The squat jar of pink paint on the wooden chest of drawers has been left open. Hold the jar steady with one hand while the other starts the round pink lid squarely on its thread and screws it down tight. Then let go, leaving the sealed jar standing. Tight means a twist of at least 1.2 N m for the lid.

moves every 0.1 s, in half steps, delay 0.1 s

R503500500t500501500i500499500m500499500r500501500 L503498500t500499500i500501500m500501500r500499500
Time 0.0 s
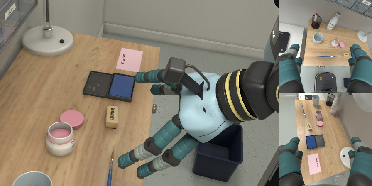C540 R503595490461566435408480535112t519434631i519566631m481566631r481434631e582607539 L510586338434568532512468594112t519566631i519434631m481434631r481566631e592607302

R500506494 L500506508504498499500
R497518481497502500500 L496516522509496498500t500499500i500501500m500501500r500499500
R490534463492502500500t500503501i500495502m500495502r500505502 L488534543519490497500t500496501i500506502m500506502r500494502
R484552444487504498500t500511503i500483504m500483504r500517504 L482548563529486493500t500487504i500520505m500520505r500480505
R479568427485504498500t500505501i500493502m500493502r500507502 L474564584537482490500t500497501i500504501m500504501r500496501
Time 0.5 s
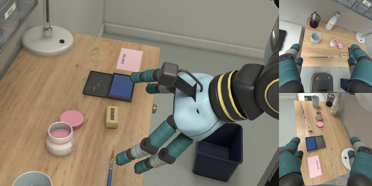C540 R502599486461564434409482536110t519436632i519563632m481563632r481437632e582609538 L509589342434567534508462592110t519563632i519437632m481437632r481563632e593608303

R474582413483504496500t500515503i500476503m500476503r500524503 L469576602544480486500t500489502i500518503m500518503r500482503
R471590404480504496500t500499498i500504497m500504497r500496497 L466586613550478484500t500502498i500495497m500495497r500505497
R471592401480506496500 L465590619553476484500t500501498i500496497m500496497r500504497
R475586408482506498500t500502499i500498499m500498499r500502499 L467592620555478482500t500503497i500494496m500494496r500506496
R479576418483506499500t500500499i500503498m500503498r500497498 L467592620553478481500t500499499i500499498m500499498r500501498
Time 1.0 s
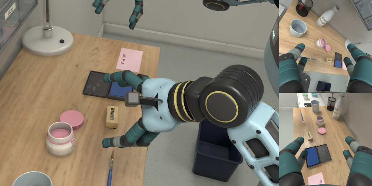C540 R496616467461557428409490541095t519443632i519555633m481555633r481445633e581619531 L501606364435561545489434574097t519557632i519444632m481444632r481556632e593611304

R482564433486504499500t500506501i500490501m500490501r500510501 L465592619552478477500t500497499i500502499m500502499r500498499e451512515
R484552444487504498500t500516501i500475500m500475500r500525500 L463592619549476471500t500495500i500504500m500504500r500496500e436544537
R489540459490502498500t500502500i500497500m500497500r500503500 L460594616544474465500t500495500i500505500m500505500r500495500e425578569
R493528471t500507499i500490499m500490499r500510499 L457592619537472458500t500495500i500505500m500505500r500495500e415596597
R498516483t500489497i500517497m500517497r500483497 L454590616526468446500t500495500i500505500m500505500r500495500e405588618
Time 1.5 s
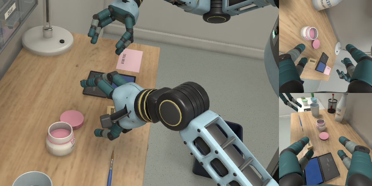C540 R492628454460551424410495544070t519454633i519540634m481540634r481460634e580627523 L492626388438557554463418543088t519552631i519448631m481448631r481552631e583616309

R500508492t500492499 L454586610514466435500t500495500i500505500m500505500r500495500e391566630
L457572592497464432500t500496501i500506501m500506501r500494501e387534631
Rt500497500i500507499m500507499r500493499 L463558572484466433500t500487500i500520500m500520500r500480500
L467542552476466438500t500499500i500501500m500501500r500499500
L470534538470468441500t500491499i500512499m500512499r500488499
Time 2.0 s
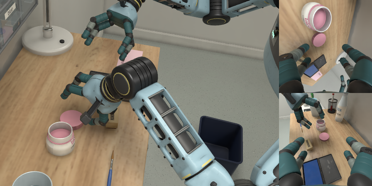C540 R491630452460550423410495544093t519445632i519554631m481554631r481446631e580628522 L482643408457579543421443525065t519542632i519460632m481460632r481540632e561629334

L472530531467468446500t500505499i500493499m500493499r500507499
L475528529465468450500
L478526526468470456500t500506500
L481524523469474463500t500500501i500498500m500498500r500502500e444434593
L484518521473478471500t500500501i500498500m500498500r500502500e456434582
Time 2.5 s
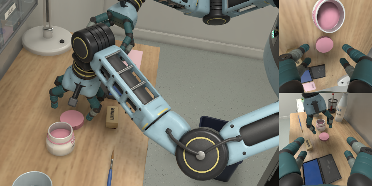C540 R491630452460550423410495544094t519445631i519555631m481555631r481445631e580628522 L476651414485597516402482513073t519545631i519456631m481456631r481544631e543620356

L487514515475480476500i500499500m500499500r500501500
L490510509482484484500t500501500
L494508505488490490500
L499504501492494494500
hold
